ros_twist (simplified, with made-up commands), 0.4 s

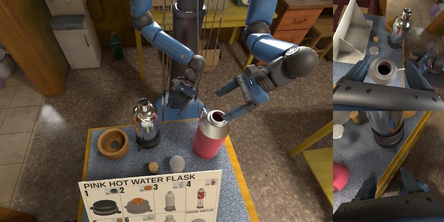R 361 -128 78, 41 -42 -80, -72 -70 0, 59. L 530 -10 318, -3 -67 -75, -100 5 0, 85. Base. Camera 873 -241 797, -57 8 -82, 11 99 2

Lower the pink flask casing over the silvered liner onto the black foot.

right_twist: {linear: {x: 0.000, y: 0.000, z: 0.000}, angular: {x: 0.00, y: 0.00, z: 0.00}}
right_gripper: {position: 0.059}
left_twist: {linear: {x: 0.014, y: 0.043, z: 0.000}, angular: {x: 0.01, y: -0.01, z: -0.07}}
left_gripper: {position: 0.085}
cmd_vel: {linear: {x: 0.000, y: 0.000}, angular: {z: 0.000}}
